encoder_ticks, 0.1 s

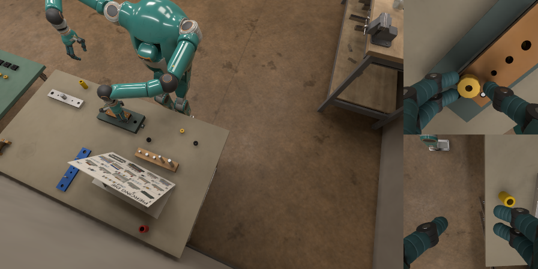R joints 69 116 -43 131 116 -87 39, 294 -372 1068, 1 0 -100, 100 0 1, 53, tips 0 -36 145, 12 34 146, -12 34 146. L joints 94 27 -68 72 -95 92 -74, 524 2 940, 0 -1 -100, -73 -68 0, 28, tips 0 23 145, 12 -22 146, -12 -22 147. Torso joints 471. Base. Camera 879 661 1983, -36 -17 -92, -38 93 -2
2828,3366,1558,3534,3369,1054,2491,53,0,-36,145,12,34,146,-12,34,146,3123,2360,1274,2863,968,3098,1202,28,0,23,145,12,-22,146,-12,-22,147,471,0,0,2048

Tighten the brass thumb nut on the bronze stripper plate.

2828,3366,1559,3534,3369,1054,2491,53,0,-36,145,12,35,146,-12,35,146,3117,2361,1283,2862,966,3098,1532,29,0,23,145,12,-22,146,-12,-22,147,471,0,0,2048
